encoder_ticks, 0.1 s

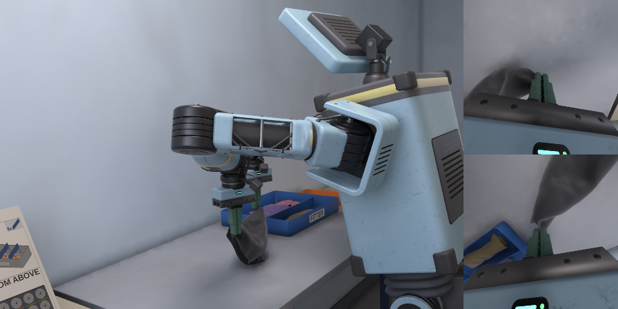R joints 98 17 -91 89 -94 88 -88, 467 -35 140, -1 0 -100, 34 94 -1, 2. L joints 121 54 -119 129 -91 72 -128, 349 233 143, 0 -1 -100, 36 93 -1, 2. Torso joints 497. Base. Camera -451 1272 534, 60 -78 -14, -79 -60 -5
3160,2237,1017,3061,977,3052,1051,2,3420,2661,698,3519,1017,2869,588,2,497,0,0,2048

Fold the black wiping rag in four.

3140,2203,1006,2986,959,3030,1013,3,3399,2652,674,3468,999,2840,550,0,497,0,0,2048
